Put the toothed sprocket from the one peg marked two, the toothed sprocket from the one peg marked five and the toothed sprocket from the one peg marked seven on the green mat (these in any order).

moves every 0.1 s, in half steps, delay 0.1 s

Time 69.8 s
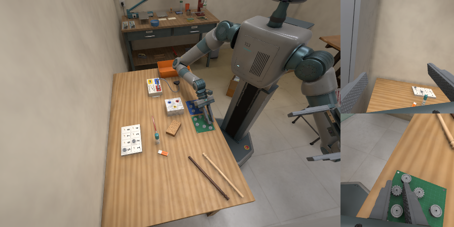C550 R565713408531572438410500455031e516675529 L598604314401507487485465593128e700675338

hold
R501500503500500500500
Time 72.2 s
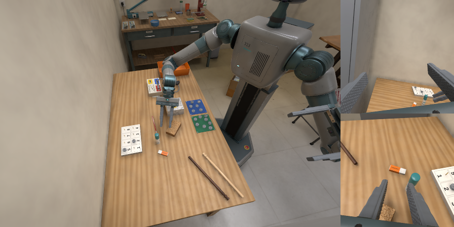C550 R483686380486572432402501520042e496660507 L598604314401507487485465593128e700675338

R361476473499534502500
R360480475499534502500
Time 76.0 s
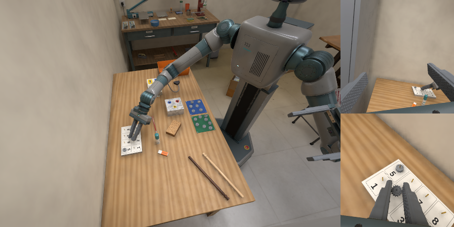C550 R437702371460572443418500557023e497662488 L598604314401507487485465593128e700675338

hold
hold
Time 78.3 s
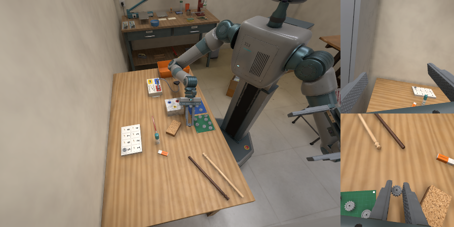C550 R532700393501575434400499497023e509674516 L598604314401507487485465593128e700675338

R573560510500486500500
R540558508
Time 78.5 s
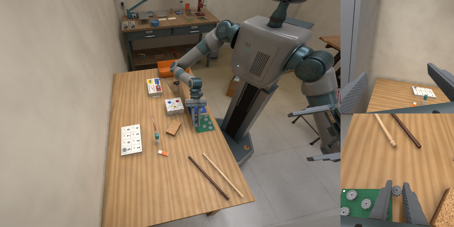C550 R541704394505575434400500492023e512677516 L598604314401507487485465593128e700675338

R519550505500494500500
R505536504
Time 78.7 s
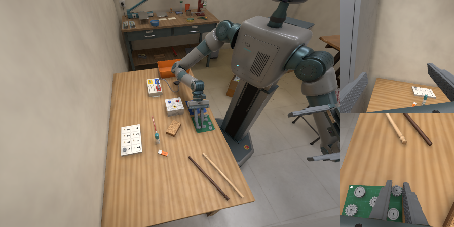C550 R544710394507575434401500489023e515678517 L598604314401507487485465593128e700675338

R501524503500498500510
R499514502500500500508
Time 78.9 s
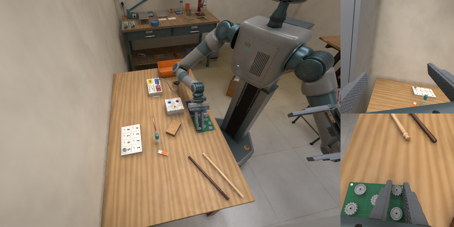C550 R545713394507575434401500488023e515679518 L598604314401507487485465593128e700675338

hold
hold
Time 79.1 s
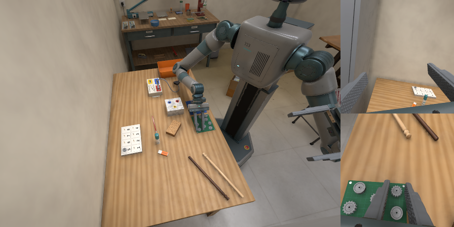C550 R545714394507575434401500488031e516679518 L598604314401507487485465593128e700675338

hold
hold
R501488503
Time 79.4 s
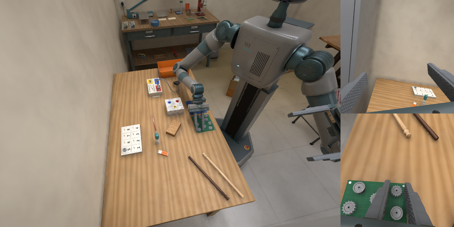C550 R545714394507575434401500488031e516679518 L598604314401507487485465593128e700675338

R499474502
R486454497500504500500
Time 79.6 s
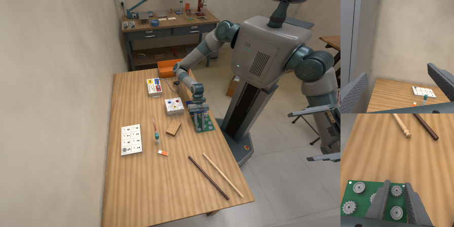C550 R545713394507575434401500489031e515679518 L598604314401507487485465593128e700675338

R467440490500508500500
R437430479500512500500
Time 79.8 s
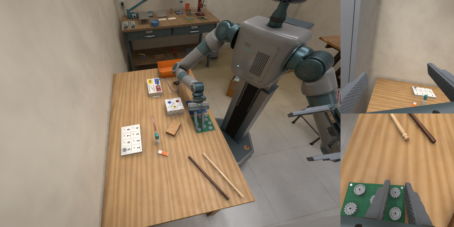C550 R543708393506575434400500490031e514678516 L598604314401507487485465593128e700675338

R414426473498514499503e452460468
R393426466498518499500e448456468
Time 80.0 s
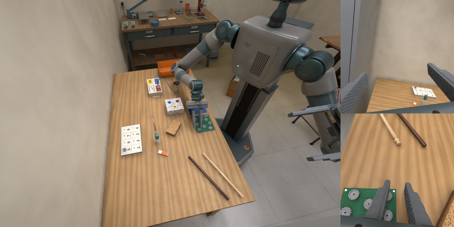C550 R536702391504575434400500494034e510675514 L598604314401507487485465593128e700675338

R383432464497522501500e452456468
R378438462497524501500
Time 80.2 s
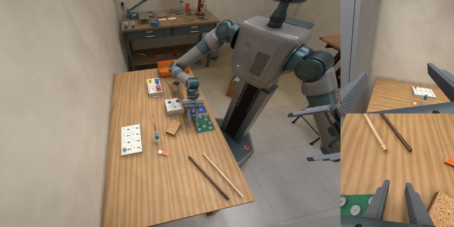C550 R526696388500575433400500500034e505671511 L598604314401507487485465593128e700675338

R375444463497526501500
R373452464497526501500
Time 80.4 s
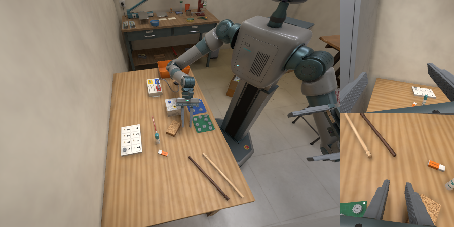C550 R515691384495574433400500508034e502668508 L598604314401507487485465593128e700675338

R369456463497528501504
R366462464497528501500
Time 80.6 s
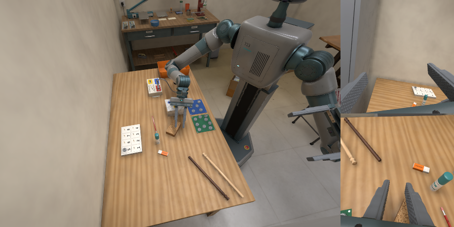C550 R504687381489574433401500515038e500665505 L598604314401507487485465593128e700675338

R366468464497528501500
R366476464497528501500
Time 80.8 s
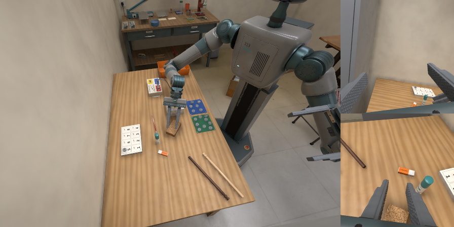C550 R493685378484574434403500523038e498663502 L598604314401507487485465593128e700675338

R364482463497528501504
R364490465497530503500
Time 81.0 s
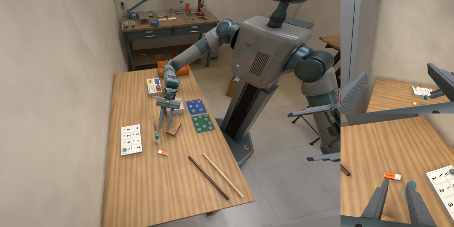C550 R481683374479573435405500531042e497662498 L598604314401507487485465593128e700675338

R364498465497528503500
R364506465499528504500
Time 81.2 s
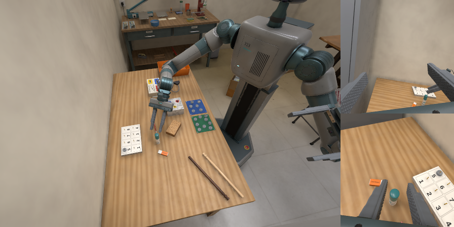C550 R469683371473573437408500539042e496661494 L598604314401507487485465593128e700675338

R364514465499526502500
R368524465499526502500
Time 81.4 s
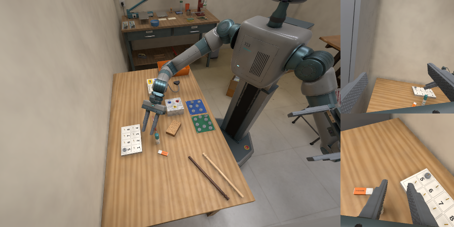C550 R458684368468573439411500546042e495659489 L598604314401507487485465593128e700675338

R372536466497524501500
R380546467497522503500
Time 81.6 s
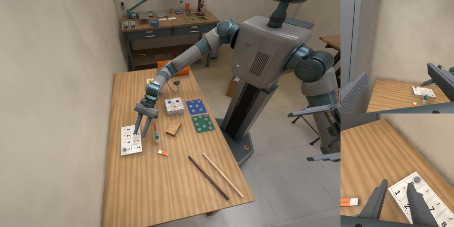C550 R446686364464572441415501552042e495658483 L598604314401507487485465593128e700675338

R389552470497520503500
R413554477499516504500
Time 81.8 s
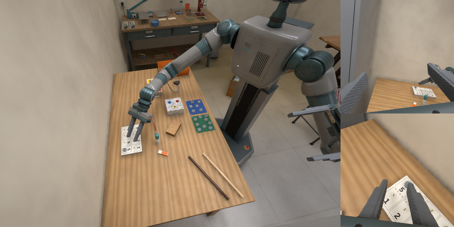C550 R436691361461572443418501557042e495657477 L598604314401507487485465593128e700675338

R434552482499514504500
R461544490
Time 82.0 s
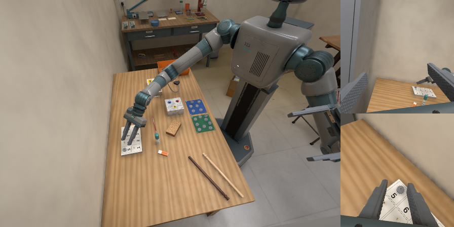C550 R430695359458572444420501561042e496657473 L598604314401507487485465593128e700675338

R478532496499506502500
R494518500
